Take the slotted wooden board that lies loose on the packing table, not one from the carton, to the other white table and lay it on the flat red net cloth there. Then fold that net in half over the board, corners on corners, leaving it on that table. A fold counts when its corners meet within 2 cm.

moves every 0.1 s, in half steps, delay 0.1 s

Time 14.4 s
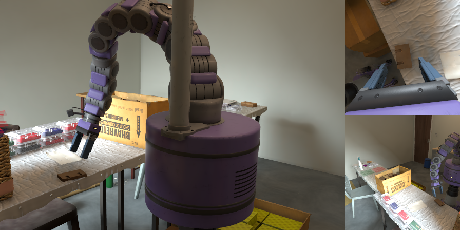C513 R410614576468591473436500577084e438501571

R480566483500504502500
R484554486502504502500
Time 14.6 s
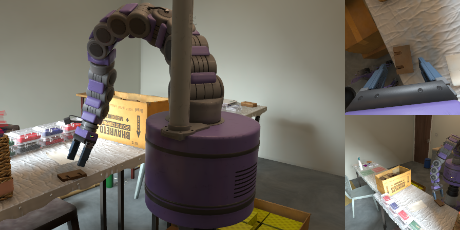C513 R407622574468591473437501578084e437507573

R486540486
R490528488
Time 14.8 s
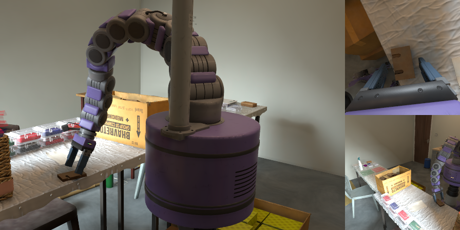C513 R405628573467591474438500579084e435513573

R495518495
R500508498
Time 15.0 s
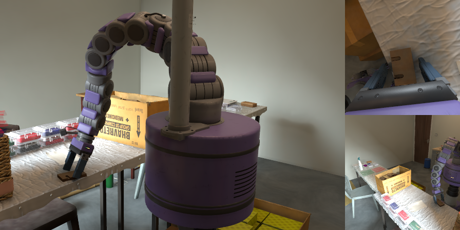C513 R404631572467591474438500579084e435516573

hold
hold
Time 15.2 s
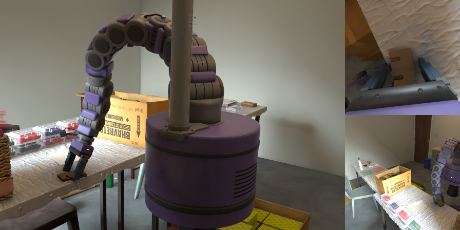C513 R404632572467591474438500579084e435517574

R502496498500500500460
R502498498500500500460
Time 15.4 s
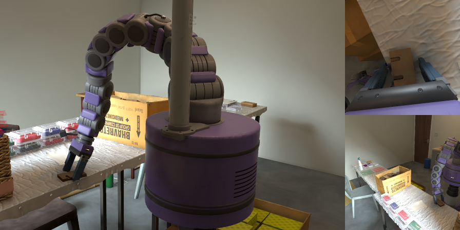C513 R404632572467591474438500579083e435517574

R502498498500500500460
R504496501500500500460
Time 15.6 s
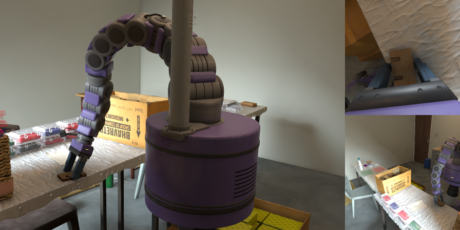C513 R404632572467591474438500579064e434517573

R504496501500500500460
R502498498500500500490
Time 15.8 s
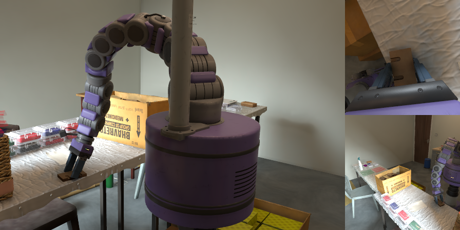C513 R404632572467591474438500579057e434517573

R502496498500500500490
R504486499500500500490
R506472499
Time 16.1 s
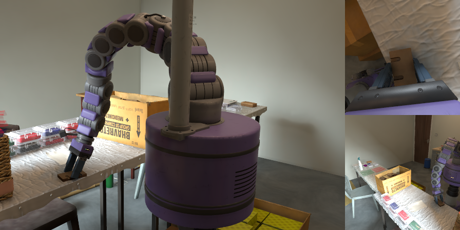C513 R404632572467591474438500579057e434517573

R508450497500502500500
R507432495500506500500
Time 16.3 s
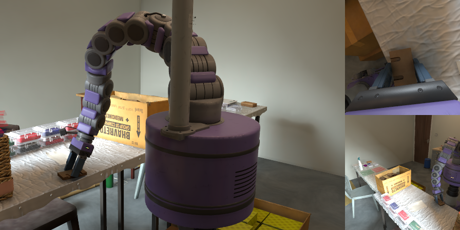C513 R404629571467591474439500579057e434515572

R497434490500518500500
R488446488500530500500
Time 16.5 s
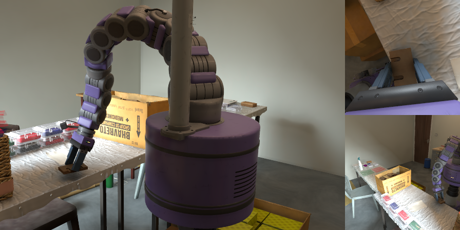C513 R405622571466591475440500580057e434509568

R483458492500534500500
R481468493500536500500
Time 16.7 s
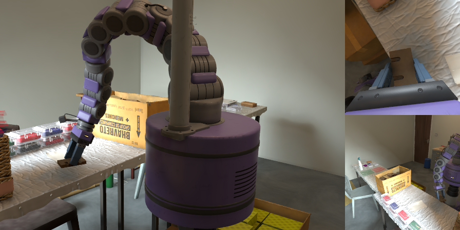C513 R404616570464591479450500586057e433504562

R482474496500538500500
R481478493500536500500
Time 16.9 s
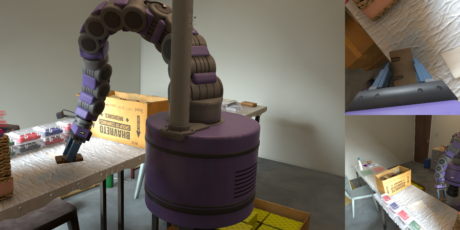C513 R401613569461591484462500592057e432501558

R481480491500536500500
R485482494500536500500
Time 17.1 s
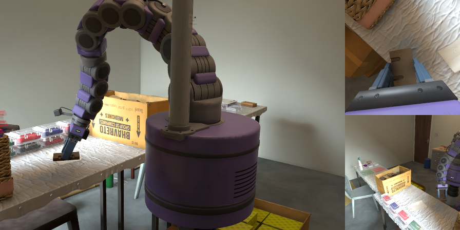C513 R399611569459591489475500597057e431498554

R484480496500536500500e488478482
R483478494502536500500
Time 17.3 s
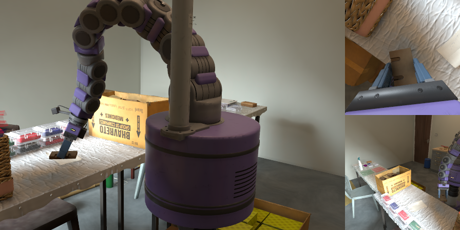C513 R397609568458591495489500599057e430496550

R483480494502536500500
R483480494500536500500
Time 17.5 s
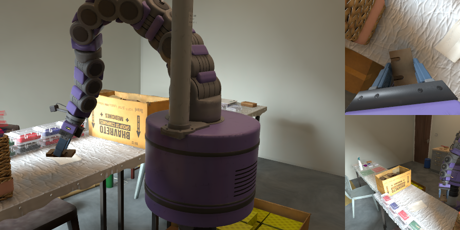C513 R395607567458591501503500600057e428494547

R482478496500536500500
R482478496502536500500
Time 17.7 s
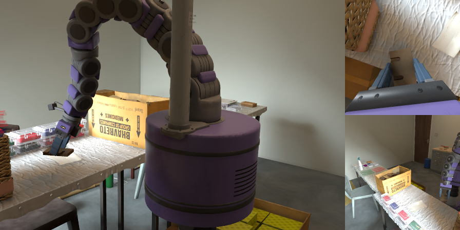C513 R393605566458591507516500599057e427492544

R483478494502536500500
R485478494502536500500
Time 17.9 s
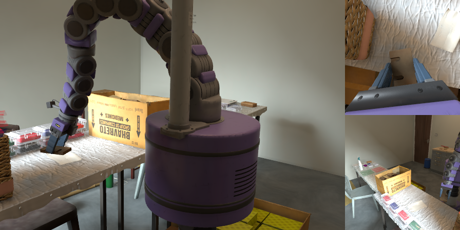C513 R391603566460591512530500595057e426490540

R485478494500536502500
R487480494500536500500
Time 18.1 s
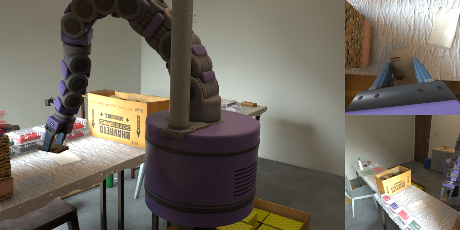C513 R389601565462591518543500590057e425489535

R489482494500532500500
R493486495500528500500
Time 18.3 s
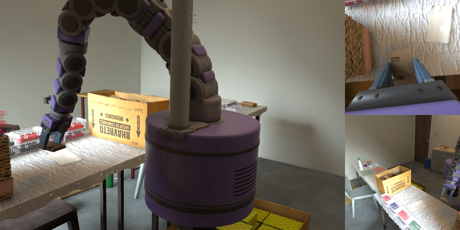C513 R387599564464591523555500584057e424487532

R495488495500520500500
R498490498500512500500
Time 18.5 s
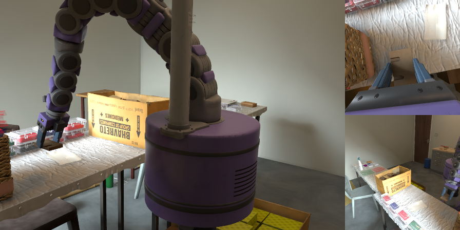C513 R386598564467591527564500577057e423486529

hold
R500496500
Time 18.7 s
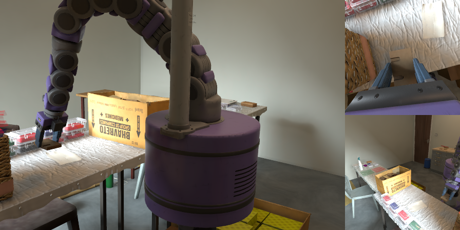C513 R385597563469591528567500574057e423486528

hold
hold
hold
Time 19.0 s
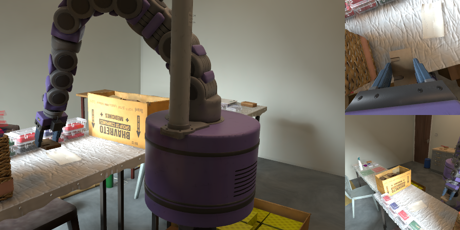C513 R385597563469591528568500574057e423486528

B497498501
B491494502
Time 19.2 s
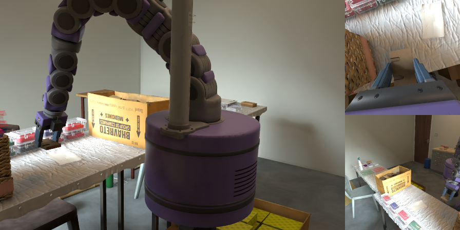C513 R385597563469591528568500574057e423486528

B483490503
B476485505
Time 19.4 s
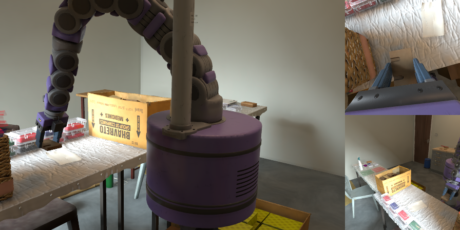C513 R387598562469591528567500574057e425486527

B470481507
B465477508
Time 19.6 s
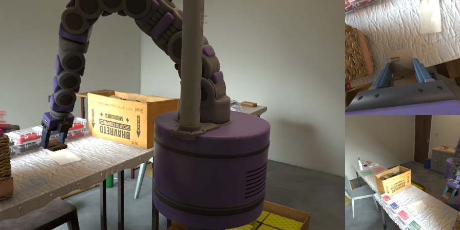C513 R392598560469591528567500574057e430485525

B460475509
B455472510
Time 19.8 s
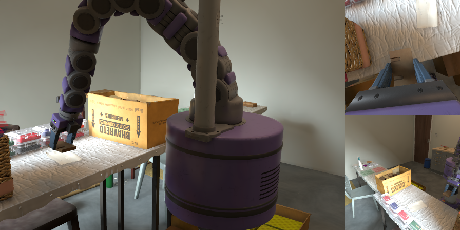C513 R403597557468591527566500575057e439485523

B450469511
B446466512
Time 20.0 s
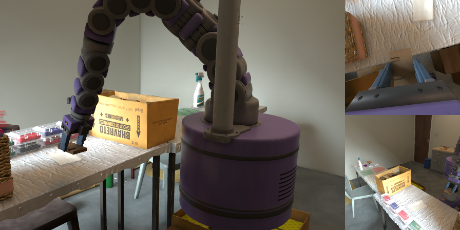C513 R414598552468591527564500576057e450485520

B444465512
B442464513
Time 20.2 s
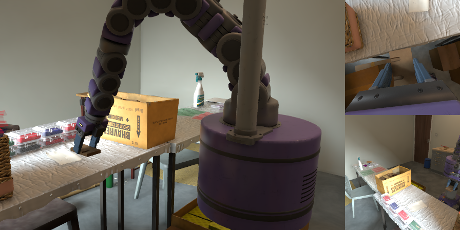C513 R427597548467591526563500578057e464485516

B441463513
B440462513
